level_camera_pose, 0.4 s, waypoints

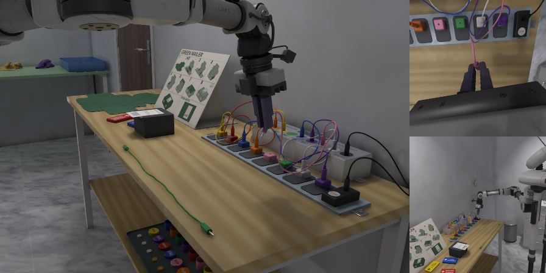R 137 211 789, 19 98 4, 61 -8 -79, 10. Base. Camera 368, 0 30 96, 100 0 0
R534553447519598504561492421010 B500500500

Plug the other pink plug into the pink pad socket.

R541557474552581528551496414000
